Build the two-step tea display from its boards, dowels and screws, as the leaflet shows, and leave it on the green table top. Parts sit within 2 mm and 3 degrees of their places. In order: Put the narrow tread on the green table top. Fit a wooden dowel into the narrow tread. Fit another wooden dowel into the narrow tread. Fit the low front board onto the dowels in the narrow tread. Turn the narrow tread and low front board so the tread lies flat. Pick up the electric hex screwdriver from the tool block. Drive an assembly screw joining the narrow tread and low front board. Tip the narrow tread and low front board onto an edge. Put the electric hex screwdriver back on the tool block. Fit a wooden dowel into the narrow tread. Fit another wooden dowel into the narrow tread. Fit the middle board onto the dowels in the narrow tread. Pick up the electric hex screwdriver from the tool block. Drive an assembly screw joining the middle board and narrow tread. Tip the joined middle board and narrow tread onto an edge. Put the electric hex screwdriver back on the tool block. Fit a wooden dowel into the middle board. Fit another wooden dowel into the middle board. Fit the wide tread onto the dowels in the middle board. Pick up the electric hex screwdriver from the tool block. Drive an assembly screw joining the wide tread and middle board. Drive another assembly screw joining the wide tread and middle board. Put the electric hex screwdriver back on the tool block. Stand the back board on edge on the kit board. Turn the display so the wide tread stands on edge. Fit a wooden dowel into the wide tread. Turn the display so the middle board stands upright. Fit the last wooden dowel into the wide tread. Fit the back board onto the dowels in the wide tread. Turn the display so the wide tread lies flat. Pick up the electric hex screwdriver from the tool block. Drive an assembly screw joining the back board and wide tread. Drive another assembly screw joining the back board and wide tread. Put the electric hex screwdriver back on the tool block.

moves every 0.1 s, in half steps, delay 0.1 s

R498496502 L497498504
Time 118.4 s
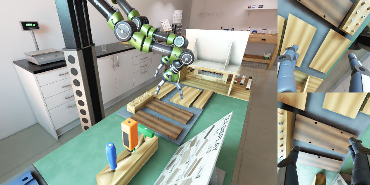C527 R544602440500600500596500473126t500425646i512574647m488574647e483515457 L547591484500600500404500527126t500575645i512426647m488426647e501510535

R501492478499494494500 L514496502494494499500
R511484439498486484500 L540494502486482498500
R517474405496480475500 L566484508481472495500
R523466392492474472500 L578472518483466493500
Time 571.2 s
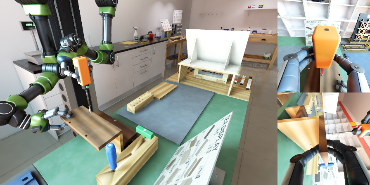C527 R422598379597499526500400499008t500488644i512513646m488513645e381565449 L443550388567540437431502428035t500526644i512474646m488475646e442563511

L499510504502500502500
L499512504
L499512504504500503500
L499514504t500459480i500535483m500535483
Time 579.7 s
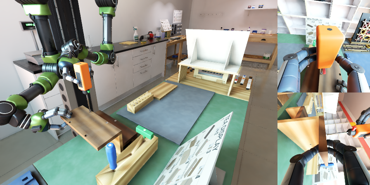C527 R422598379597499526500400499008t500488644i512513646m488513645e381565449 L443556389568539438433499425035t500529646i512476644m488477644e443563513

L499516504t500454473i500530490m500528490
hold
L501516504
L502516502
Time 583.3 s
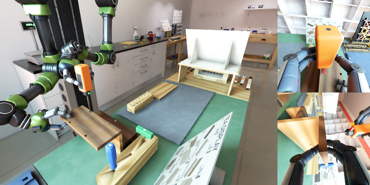C527 R422598380597499526500400499008t500488644i512513646m488513645e381565449 L443557389569540439434500425035t500528645i512475644m488476645e443563513

L499510504
hold
L500512502
hold
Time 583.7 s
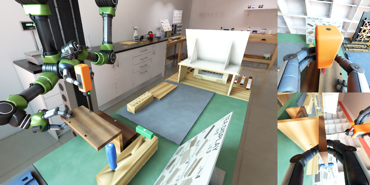C527 R422598380597499526500400499008t500488644i512513646m488513645e381565449 L443558389569540439434499425035t500528645i512475645m488476645e443563513

hold
L499514504
hold
hold
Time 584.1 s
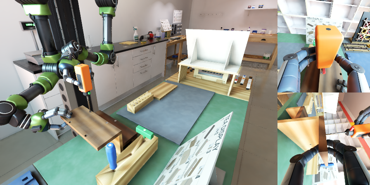C527 R422598380597499526500400499008t500488644i512513646m488513645e381565449 L443558389569540439434499425035t500528645i512475645m488476645e443563513

L500514502
L500516502
hold
hold
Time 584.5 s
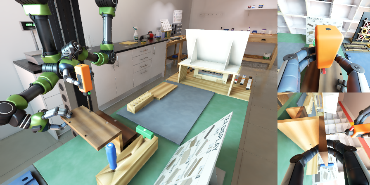C527 R422598380597499526500400499008t500488644i512513646m488513645e381565449 L443558389569539439434499425035t500528645i512475645m488476645e443563513

L500516502
hold
hold
hold
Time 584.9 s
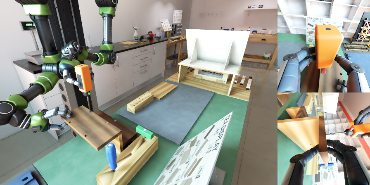C527 R422598380597499526500400499008t500488644i512513646m488513645e381565449 L443558389569540439434499425035t500528645i512475645m488476645e443563513

hold
Lt500455471
hold
hold
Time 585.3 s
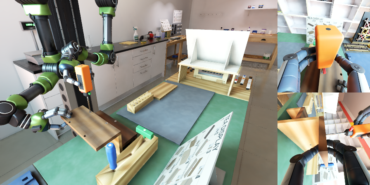C527 R421598380597499525500400499008t500488644i512513646m488513645e381565449 L443558389569540440435499424035t500528645i512475644m488476644e443563513

hold
L498510502502502500500
L498508502502494500500
L496508501500488500500
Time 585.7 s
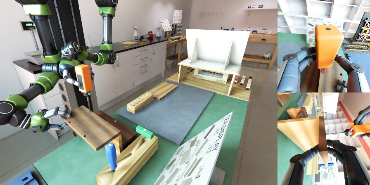C527 R422598380597499525500400499008t500488644i512513646m488513645e381565449 L443558389570539440435499424035t500528645i512475644m488476645e443563513

L498504502500486500500
L498500502500486500500
L498496502502488500500i500534488m500532488
Lt500458473i500536486m500534486
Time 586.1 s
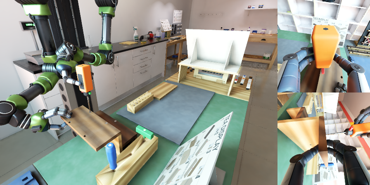C527 R421598380597499525500400499008t500488644i512513646m488513645e381565449 L443558389577539450446499416035t500525643i512472646m488473646e440562508

hold
hold
Lt500459475i500537485m500536485
hold
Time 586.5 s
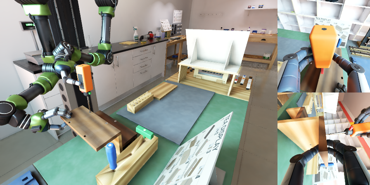C527 R421598379597499525500400499008t500488644i512513646m488513645e381565449 L443558389578540452448500415035t500524643i512472647m488473647e439562507

Rt500528484i500472484m500474486 L499494504
Rt500510496i500490496m500490496 L499476504
Rt500499500i500501500m500501500 L506456503500504500500
R500500502t500498500i500502500m500502500 L535450507505510497500
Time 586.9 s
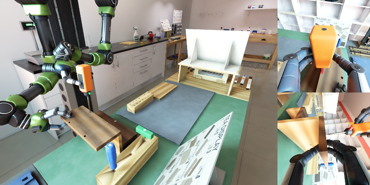C527 R421597379597499525500400499009t500487644i512513646m488513645e381565449 L443558389578540452448500415035t500524643i512472647m488473647e439562507

Rt500498500i500503500m500503500 L569466511513516496500
Rt500497500i500503500m500503500 L597488501517524495500t500461477i500538484m500537484
Rt500492500i500507500m500508500 L608506484517528495500
Rt500493501m500506501 L603522461513530496500
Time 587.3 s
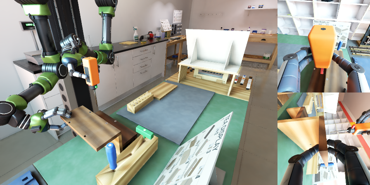C527 R421598379597500526500400500017t500483645i512517646m488517646e381565449 L455551389573542446438507422035t500524643i512471647m488472647e444563509

R492498501t500495501 L594532444509526497500
R465498493 L586536430502522500500
R435498486t500498500 L581538423500518502500
R414500481t500499500 L577540419495514503500
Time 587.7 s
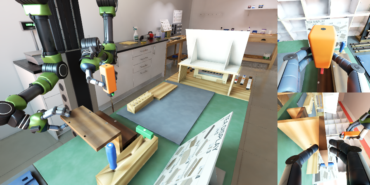C527 R420598379597500526500400499028t500477645i512522646m488522646e381565448 L471557380566544439428512432035t500524643i512471647m488472647e448562506

R414500481 L572542416493508505500
R441498487 L562544412491504505500
R470498495500500500500 L553546407489500504500
L541550403490498502500
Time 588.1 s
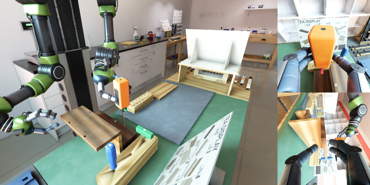C527 R406598375597499525500400499029t500476645i512523646m488522647e380565441 L484565364560543433424508436035t500524643i512471647m488472647e453558496

L530548408490496502500
L516532438
L502514472
hold
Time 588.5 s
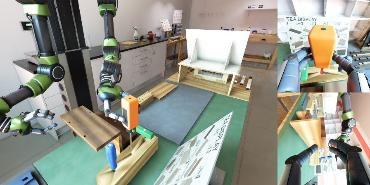C527 R405598375597500525500400499029t500476645i512523646m488522647e379565441 L491573347561540432425503434035t500524643i512471647m488472647e456552482

Lt500461478i500539483m500537483
hold
hold
hold
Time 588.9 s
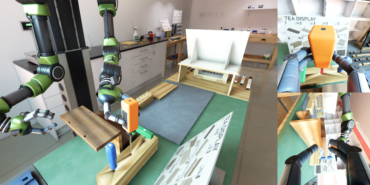C527 R404598375597499525500400499029t500476645i512523646m488522647e380565441 L490574346561540432425502434035t500524643i512471647m488472647e456551482

hold
hold
Lt500462479m500538483
L499496504
L500498502
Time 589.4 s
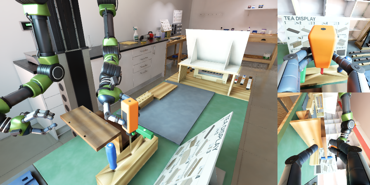C527 R405598375597499525500400499029t500476645i512523646m488522647e379565441 L490574346561540432425502434035t500524643i512471647m488472647e456551482

L498506500502500498500
L494514497505500497500
L494518499
L496518501502500498500
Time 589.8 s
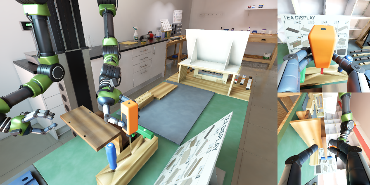C527 R405598375597499525500400499029t500476645i512523646m488522647e379565441 L490576345561541433425505434035t500524643i512471647m488472647e456551481

L499516504
L499514504
L499508504
Lt500462480i500539482m500538482
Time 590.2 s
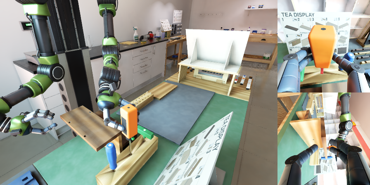C527 R405598375597499525500400499029t500476645i512523646m488522647e379565441 L490580345562541433425505434035t500524643i512471647m488472647e456550480

hold
hold
L499508504
L499520504
L499528504
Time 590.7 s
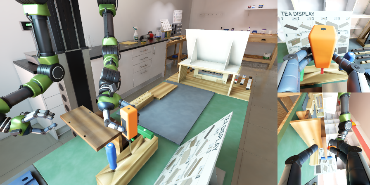C527 R405598375597499525500400499029t500476645i512523646m488522647e379565441 L490581345562541433425505434035t500524643i512472647m488473647e456550480

L500528502
L500530502
L499534504
L499536504t500462481
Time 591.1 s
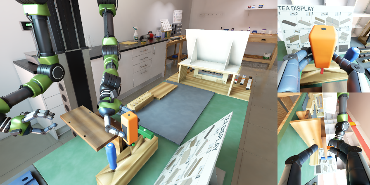C527 R405598375597499525500400499029t500476645i512523646m488522647e379565441 L490588345562541433425505434035t500524643i512472647m488473647e456550479

L499534504
L499522504
hold
hold
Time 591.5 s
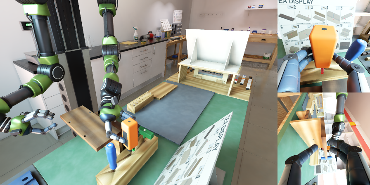C527 R405598375597499525500400499029t500476645i512523646m488522647e379565441 L490593345562541433425505434035t500524643i512472647m488473647e456549478

hold
hold
hold
L498494502
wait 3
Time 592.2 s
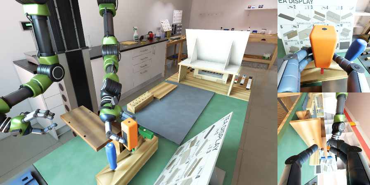C527 R405598375597499525500400499029t500476645i512523646m488522647e379565441 L490593345562541433425505434035t500524643i512472647m488473647e456549478

Lt500470488i500530488m500530488
Lt500489497i500511497m500511497
Lt500501500i500499500m500499500
Lt500501499i500498500m500498500
Lt500502500i500497500m500497500
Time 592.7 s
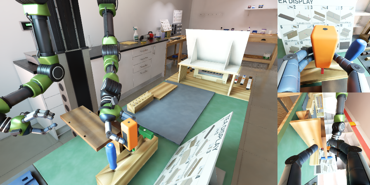C527 R405598375597499525500400499029t500476645i512523646m488522647e379565441 L490593345562541433425505434039t500527644i512471647m488472647e456549478

Lt500503500i500496500m500496500
Lt500510501i500492500m500491500
Li500494500m500493500
hold
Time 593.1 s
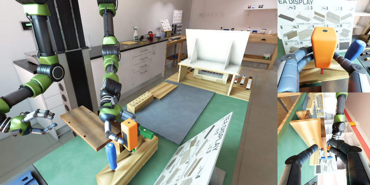C527 R404598375597499525500400499029t500476645i512523646m488522647e379565441 L490592345562541433425505434047t500531644i512466647m488467647e456549478

Lt500503501i500499500
Lt500501501
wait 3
R504492501498500500500t500497500i500503500m500504500
R525464484489498504500
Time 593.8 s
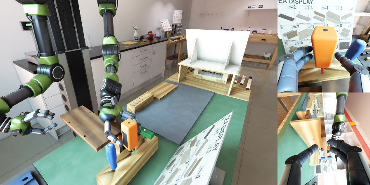C527 R405598375597499525500400499029t500476645i512523646m488522647e379565441 L490593345562541433425505434058t500538645i512463647m488463647e456549478

R550434467480496511500i500503500m500503500 L495496507
R574418467473500518500 L476482527
R588420483470506524500 L458470552500498500500t500504500i500496500m500496500
R600432509471512528500 L459462581499494504500t500513500i500487500m500488500
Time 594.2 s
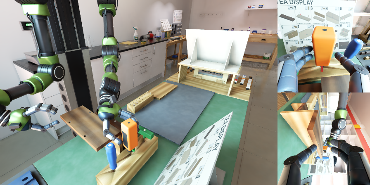C527 R414587369596511526508401512036t500473645i512526646m488526647e380565441 L487591347562541433425505434058t500538645i512463647m488463647e456550480

R606444534477516529500 L477464598498488510500t500520500i500480500m500480500
R607460555487518530500 L508472606498480516500t500525500i500475500m500475500
R604472571495516532500 L532480610499474520500t500524500i500477500m500477500
R599484580501512531500 L548488611498470524500t500524495i500476495m500476495
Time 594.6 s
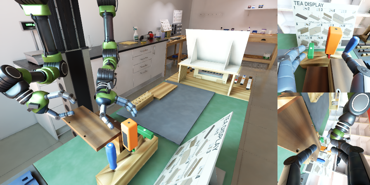C527 R433579375594532515528407522036t500473645i512526646m488526647e380565453 L484586365564545438430500428105t500562646i512439647m488439648e452559496

R594490585508506529500 L554492611498468524500
R587494590512502526500 L553494613498468524500
R585496594514498524500 L551496615498468524500t500503499
R580498599515496521500 L551500613498470524500
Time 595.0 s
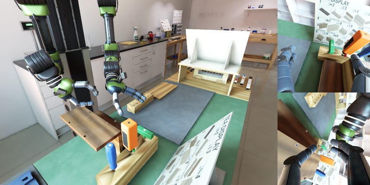C527 R450577390587548513546413516036t500473645i512526646m488526647e374564459 L494584385567555450446489417126t500581641i512421643m488420643e452563511

R578500601516494517500 L553502613498470524500i500499500
R575504603516494513500 L553506613498468524500
R575506605517492511500 L551508613498468524500
R573508606515494506500 L551508613498468524500
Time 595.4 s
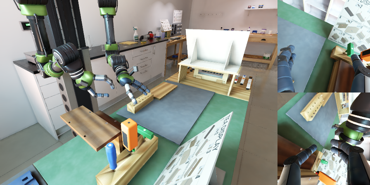C527 R466578410580556521555417509036t500473645i512526646m488526647e370564452 L505586408565566463468480407126t500582642i512419643m488420643e450565527

R569510606516494504500 L551510613500470524500
R566512607514496500500 L551510613500470524500
R564516607514496500500 L551512613500470524500
R562520611512498498500 L551514613498470524500
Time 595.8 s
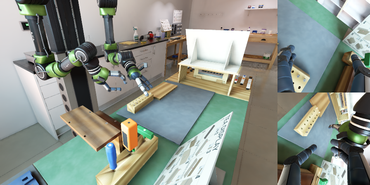C527 R478579427579555527556417504036t500473645i512526646m488526647e370564449 L513588426560575473486477404126t500582642i512419643m488420643e447565535

R560522610511500496500 L551516613498468524500
R558522612511502494500 L552516611498468524500
R556524612511504494500 L552516611500470524500
R554528611509504493500 L552516611500470524500
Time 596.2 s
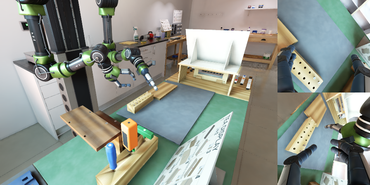C527 R489583447581551529554416499036t500473645i512526646m488526647e372565445 L523591447552584483508475404126t500582642i512419643m488420643e441564541

R552530611509504493500 L551518613500470524500
R549532613507506491500 L551520613500470524500
R547534613507508491500 L552522611500470524500
R545538614507508493500 L552522611501470522500
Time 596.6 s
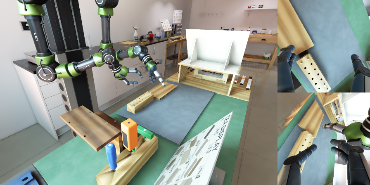C527 R499588467584546528550414493036t500473645i512526646m488526647e376565443 L532595467540591491530477407126t500582642i512419643m488420643e436564540

R543538614507508493500 L552524611501470522500
R541540616507508493500 L552526611500470524500
R539540615507508493500 L552528611498470524500
R537542615507508493500 L550532609498470524500
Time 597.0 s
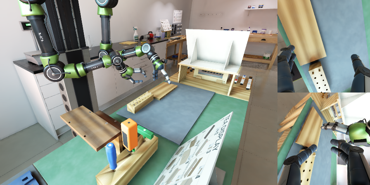C527 R507595488588541525545412486036t500473645i512526646m488526647e383565444 L541600487527596496549483415126t500582642i512419643m488420643e437564535

R534540608505508493500 L550534609501470522500
R523528574505506495500 L550536609501472522500
R509514536 L550536609501472522500
L548538607500472524500
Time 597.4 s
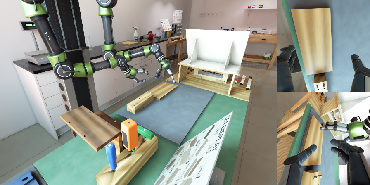C527 R513601505590537522541411481036t500473645i512526646m488526647e392564449 L551606507513599498566491425126t500582642i512419643m488420643e446565531

R498500500 L543538600501474522500
L528526567502482514500
L513510532
L501500508
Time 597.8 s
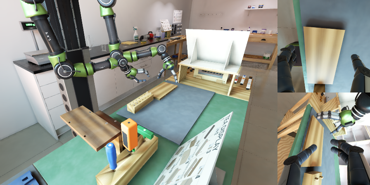C527 R513601505590537522541411481036t500473645i512526646m488526647e393564450 L558613523500600499577500436126t500582642i512419643m488420643e458565531

hold
hold
L498498500500500500500
hold
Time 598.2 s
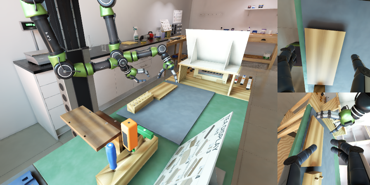C527 R513601505590537522541411481036t500473645i512526646m488526647e393564450 L558613524500600500577500436126t500582642i512419643m488420643e458565531

hold
hold
hold
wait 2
R496498497 L496498497
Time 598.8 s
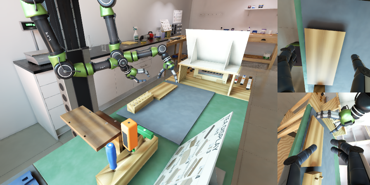C527 R513601505590537522541411481036t500473645i512526646m488526647e393564450 L558613524500600500577500436126t500582642i512419643m488420643e458564531

R495500495 L497500495
hold
hold
hold
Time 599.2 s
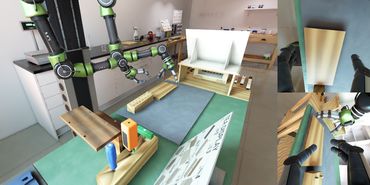C527 R513601505590537522541411481036t500473645i512526646m488526647e392564450 L558613523500600500577500436126t500582642i512419643m488420643e458565531

L496526499
L496552499
L496566499
L498558500
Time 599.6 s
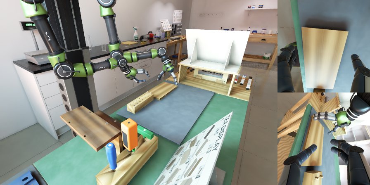C527 R513601505590537522541411481036t500473645i512526646m488526647e392564450 L558619523500600500577500436126t500582642i512419643m488420643e458565531

L498546500
L498532500
L498518500
hold
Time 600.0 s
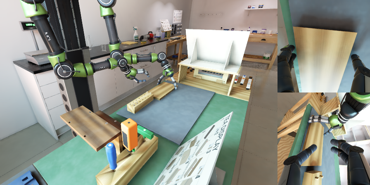C527 R513601505590537522541411481036t500473645i512526646m488526647e392564450 L558627523500600500577500436126t500582642i512419643m488420643e458565531

hold
Lt500497502i500504502m500503502
Lt500489504i500512504m500511504
Lt500489504
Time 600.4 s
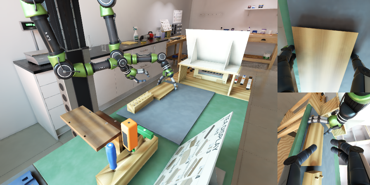C527 R513601505590537522541411481036t500473645i512526646m488526647e392564450 L558628523500600500577500436126t500580643i512421644m488421644e458565531

Lt500491504i500506503m500506503
Lt500473507i500520506m500520506
Lt500453506i500535507m500535507
Lt500451505i500538507m500538507
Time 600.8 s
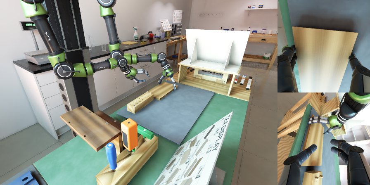C527 R513601505590537522541411481036t500473645i512526646m488526647e392564450 L558627523500600500577500436126t500574645i512425645m488425646e458564531

Lt500452504i500539506m500539506
R498498500 Lt500458505i500535507m500535507
hold
Lt500459505
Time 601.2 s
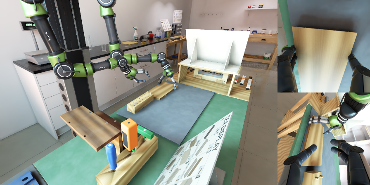C527 R513601505590537522541411481036t500473645i512526646m488526647e393564450 L558627523501600499577499436126t500572645i512425645m488425646e458565531

hold
hold
hold
L498496500509498509500t500460505i500534506m500534506
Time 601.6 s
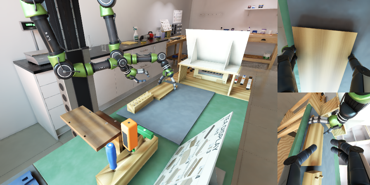C527 R513601505590537522541411481036t500473645i512526646m488526647e393564450 L558627523500600499577499436126t500572645i512425645m488425646e458565531

L498490498516498517500
L496484497519496523500
L494484497519492523500i500531506m500532506
L488484498519488523500t500461506i500530506m500530506
